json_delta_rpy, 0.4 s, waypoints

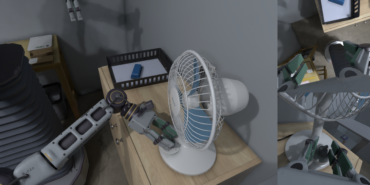R 659 -474 69, 60 -70 -39, -76 -65 0, 41. L 476 168 304, 0 0 -100, 0 -100 0, 112. Camera 439 -749 612, 26 68 -69, 93 -37 -1

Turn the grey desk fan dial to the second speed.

{"right": {"position": {"x": -33.9, "y": 38.2, "z": 21.0}, "rotation": {"roll": 0.0, "pitch": -0.4, "yaw": -0.1}, "grip": 0.72}, "left": {"position": {"x": 0.1, "y": -0.6, "z": 0.1}, "rotation": {"roll": 0.0, "pitch": -0.1, "yaw": 0.0}}}
